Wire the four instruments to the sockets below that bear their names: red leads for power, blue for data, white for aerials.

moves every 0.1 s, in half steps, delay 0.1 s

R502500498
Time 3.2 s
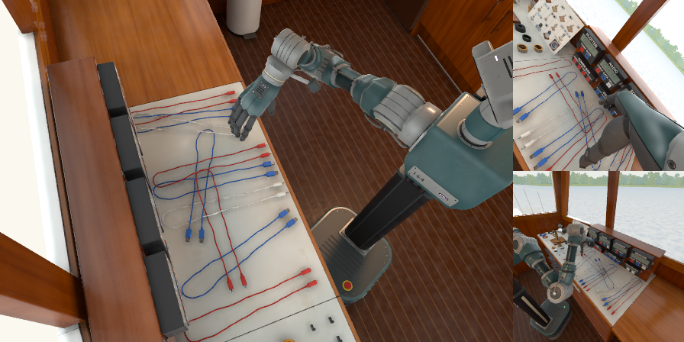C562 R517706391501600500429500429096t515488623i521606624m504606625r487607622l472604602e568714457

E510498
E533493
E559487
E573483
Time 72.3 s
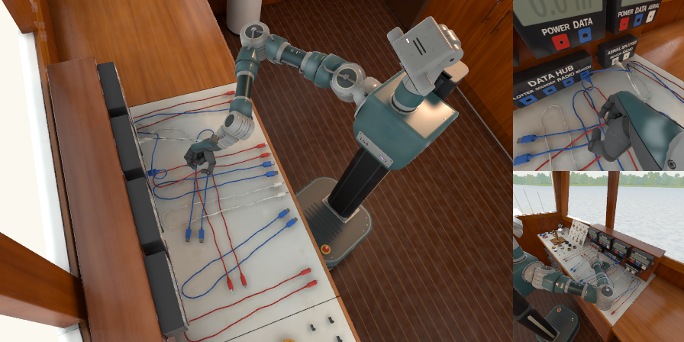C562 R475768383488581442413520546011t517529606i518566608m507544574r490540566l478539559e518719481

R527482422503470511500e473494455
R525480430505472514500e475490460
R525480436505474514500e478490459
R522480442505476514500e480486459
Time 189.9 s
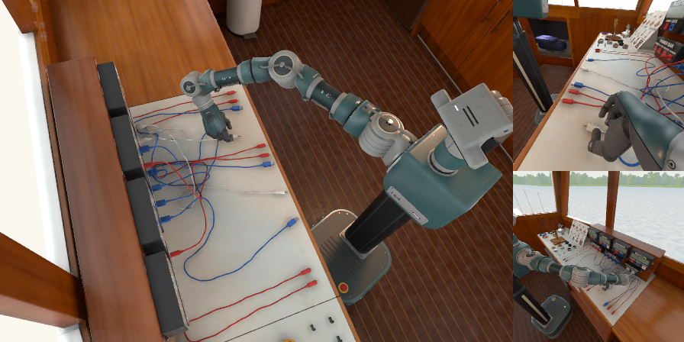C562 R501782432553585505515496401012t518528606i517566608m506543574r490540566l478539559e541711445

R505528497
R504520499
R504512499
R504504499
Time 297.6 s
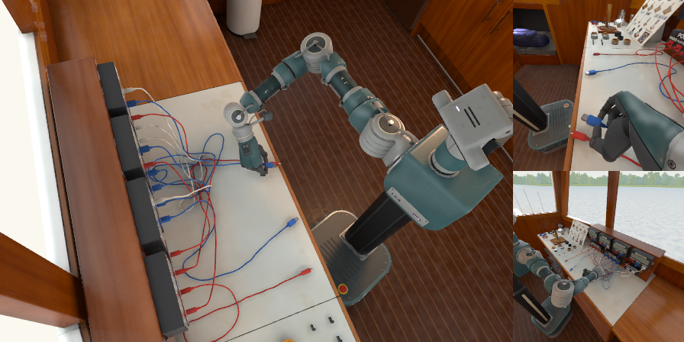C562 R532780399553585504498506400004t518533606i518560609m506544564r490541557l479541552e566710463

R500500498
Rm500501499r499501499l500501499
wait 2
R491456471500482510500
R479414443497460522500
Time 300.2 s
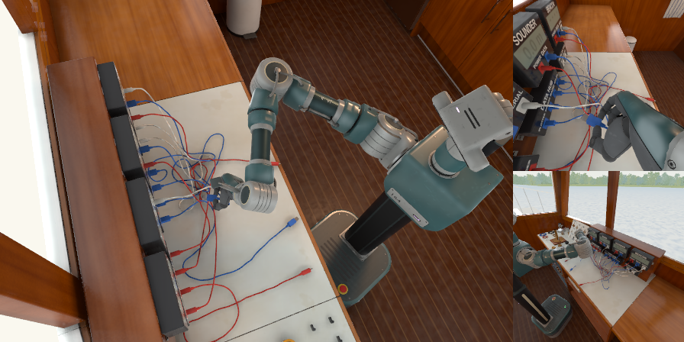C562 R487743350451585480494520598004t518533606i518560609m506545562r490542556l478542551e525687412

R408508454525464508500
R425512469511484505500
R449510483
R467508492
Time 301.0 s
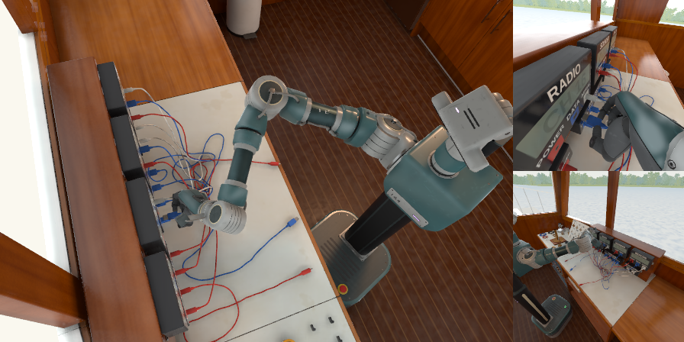C562 R463746340452586482466500594004t518533606i518560609m506545562r490542556l478542551e522688398

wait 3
R504498501
hold
hold
R504498499
hold
R506498500
R512494503
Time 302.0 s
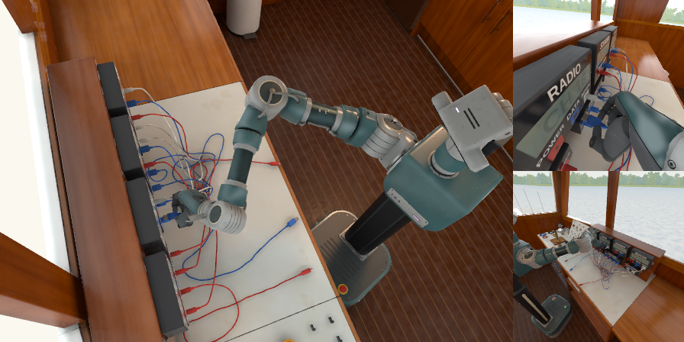C562 R463746340452586482466501594004t518533606i518560609m506545562r490542556l478542551e522688398

R519492507
R513494505
R502498500
R493502494
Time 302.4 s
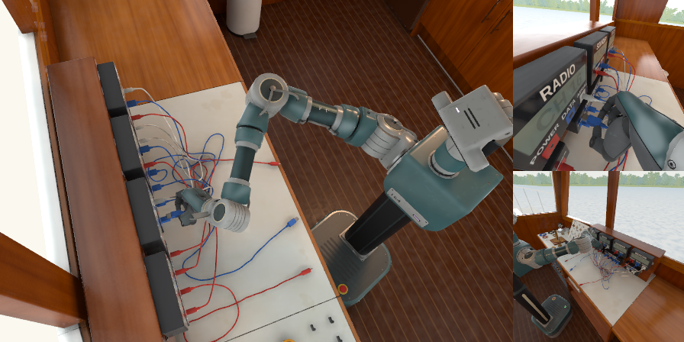C562 R465745341452586482466501594004t518533606i518560609m506545562r490542556l478542551e523687400

R491504494
R495502497
hold
hold
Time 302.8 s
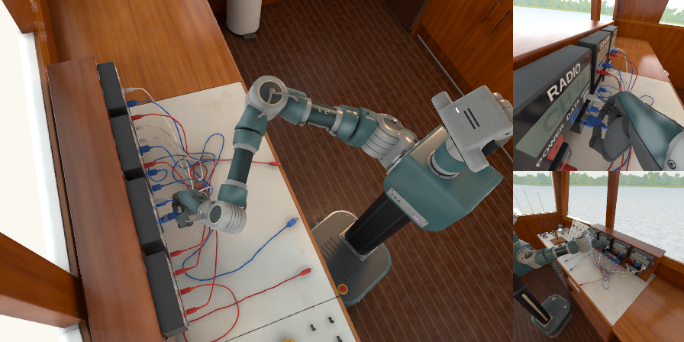C562 R463746340452586482466501594004t518533606i518560609m506545562r490542556l478542551e522688399

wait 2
R497492495497488503500
R492488492494480507500
R491488494495484505500
R491494496
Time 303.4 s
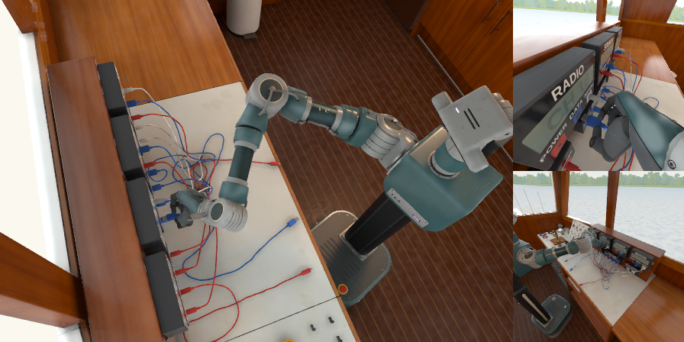C562 R462745339451584477459502591004t518533606i518560609m506545562r490542556l478542551e523688401

R491498494
R493500494
R497498497
R499496498
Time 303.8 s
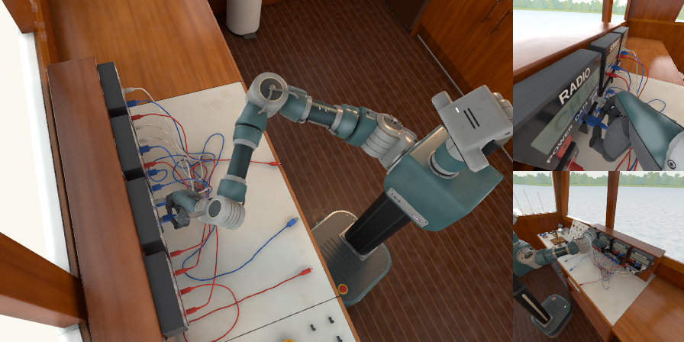C562 R460744338452584475457502590004t518533606i518560609m506545562r490542556l478542551e523688401

hold
hold
hold
hold
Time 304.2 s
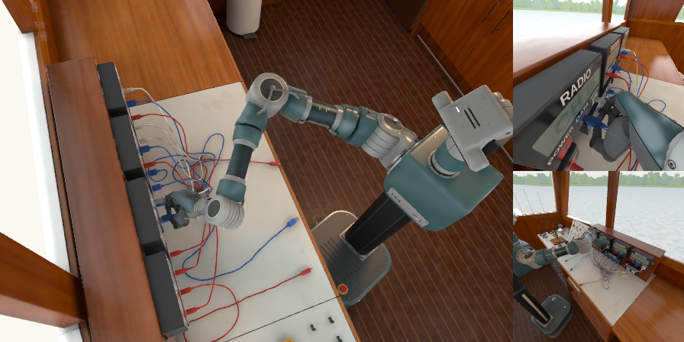C562 R459744338452584475457502590004t518533606i518560609m506545562r490542556l478542551e523688401

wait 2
R498498493
R494498490500502502500t502519489i504481487m500500502l500499501
R493498488500504502500t504528480i507473478r500501501
R492498490500506502500t505531476i508471474m500500501r500501500
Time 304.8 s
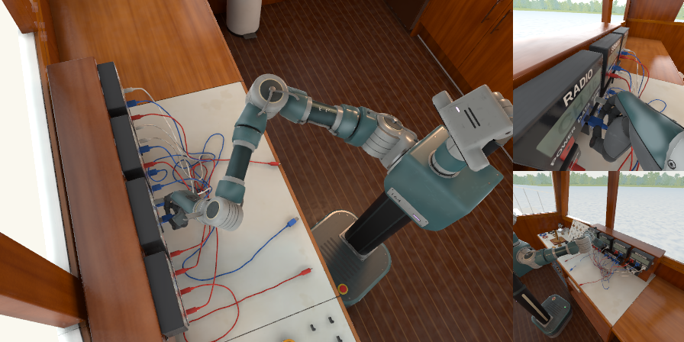C562 R458744337451584475458502591004t517533606i518560609m506545563r490542556l478541551e522688400

R490496489t505532475i508470473l501500500
R486496488i508469473m500500499
R484498490t505530476
R486496490t507528477i509466472r500500499l500501499
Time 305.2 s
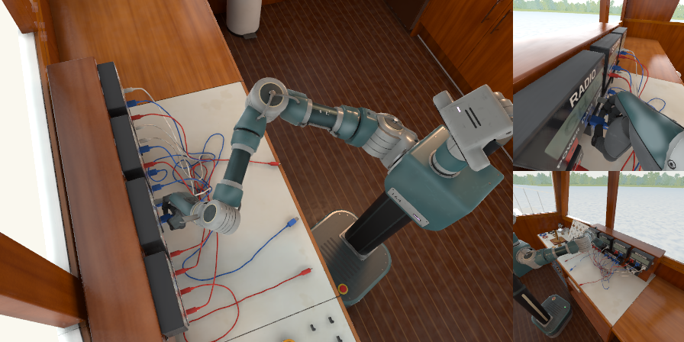C562 R457744336450584477460502592003t516537605i518563608m506545563r490543557l478541551e522688397

R488496491498498501500
Rt507527479
hold
hold
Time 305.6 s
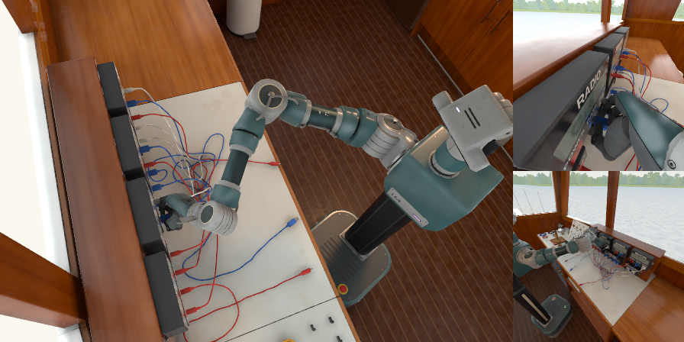C562 R455744335450583476460502592002t517538605i517564609m506545563r490543556l478542551e522688396

hold
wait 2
R502498500t502515491i504478488
R503498503t500500499i500499500
R505498505t500499500i500501500
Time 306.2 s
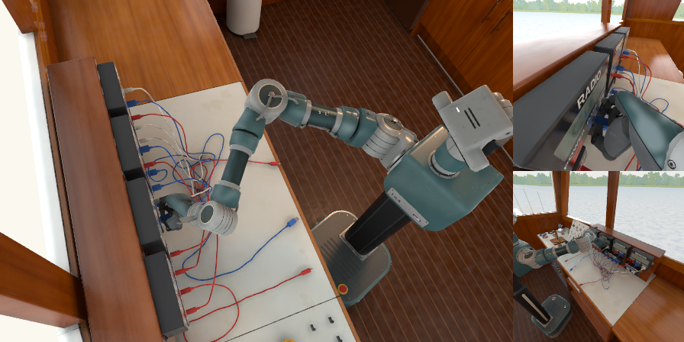C562 R455744335450583476460502591002t518538605i518564609m506545563r490543556l478542551e522688396

R505498505t500499500i499503500
R512498509503502495500t500498500i499503500
R522500512506506491500t500498500i499503500
R530502514509508488500t500498500
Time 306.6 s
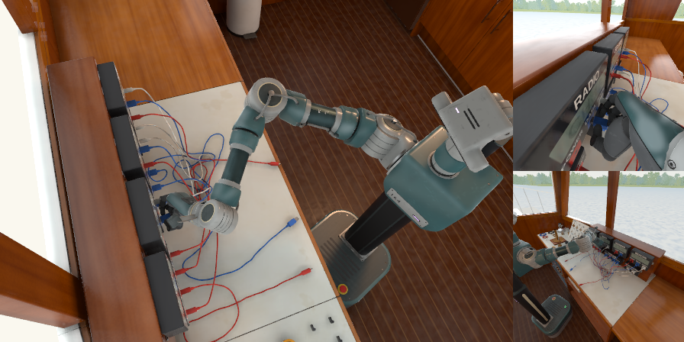C562 R456744336451584476460502592006t518535606i518566609m506545563r490543556l478542551e522688397

R532502514510508486500t500498499i500500499
R522500510507506489500i500499500
Rt499497500i500499500m500499503r500499502l500499501
R504500501t500497501i500499500m500499507r500497503l501497503
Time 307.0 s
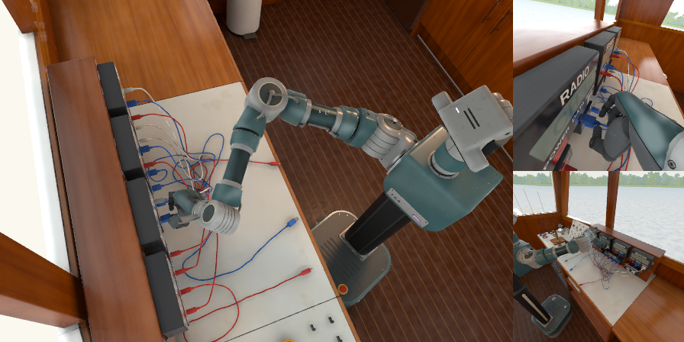C562 R461745339457589484465500594009t518532605i517567608m506545563r490543556l478542551e522688397

Rt500497501i500499499m500498508r500498506l500498504
Rt501502501i501496499m500499508r500499509l501498508
Rt500504501i501494499m500500505r500500507
R504498499
